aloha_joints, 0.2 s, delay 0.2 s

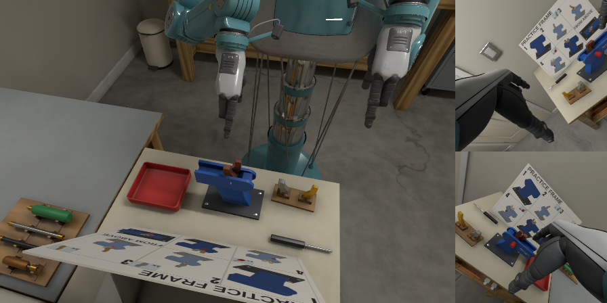R joints 23 23 -36 125 8 -99 43, 420 -140 217, 0 0 -100, 100 0 0, 70, tips 15 -11 123, 16 104 124, 6 43 75. L joints 17 -1 -24 135 -12 -113 16, 389 124 277, 2 2 -100, -100 2 -2, 70, tips 15 11 123, 16 -104 124, 6 -43 75. Torso joints 481. Base. Camera 841 -32 636, -59 -18 -78, -24 97 -3
[0.289, -0.021, -0.418, 2.349, -0.201, -1.975, 0.278, 0.73, 0.015, 0.011, 0.123, 0.016, -0.104, 0.124, 0.006, -0.043, 0.075, 0.404, 0.393, -0.634, 2.177, 0.136, -1.720, 0.745, 0.73, 0.015, -0.011, 0.123, 0.016, 0.104, 0.124, 0.006, 0.043, 0.075, 0.481, 0.000, 0.000, 0.000]

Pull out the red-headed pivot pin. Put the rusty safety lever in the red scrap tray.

[0.202, 0.099, -0.718, 2.247, -0.357, -1.672, 0.369, 0.42, 0.015, -0.010, 0.124, 0.016, -0.082, 0.125, 0.006, -0.043, 0.074, 0.545, 0.286, -0.656, 1.937, 0.098, -1.643, 0.740, 0.42, 0.015, 0.010, 0.124, 0.016, 0.082, 0.125, 0.006, 0.043, 0.075, 0.481, 0.000, 0.000, 0.000]
